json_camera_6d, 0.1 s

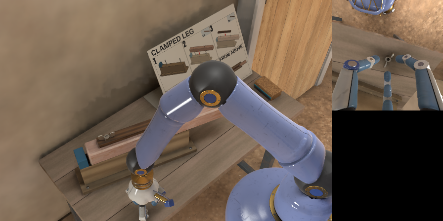R -64 293 1211, 1 65 76, -90 34 -28, 44, tips 0 -30 146, 26 15 147, -26 15 147. Base. Camera 1153, -1 -65 -76
{"arm": {"position": [-0.064, 0.293, 1.211], "rotation": [0.436, 0.683, -0.586, -0.900, 0.335, -0.279], "gripper": 0.044, "thumb": [0.000, -0.030, 0.146], "index": [0.026, 0.015, 0.147], "middle": [-0.026, 0.015, 0.147]}, "base": [0.000, 0.000, 0.000]}

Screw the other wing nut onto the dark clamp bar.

{"arm": {"position": [-0.064, 0.295, 1.212], "rotation": [0.444, 0.680, -0.583, -0.896, 0.341, -0.284], "gripper": 0.043, "thumb": [0.000, -0.029, 0.147], "index": [0.025, 0.014, 0.147], "middle": [-0.026, 0.015, 0.147]}, "base": [0.000, 0.000, 0.000]}
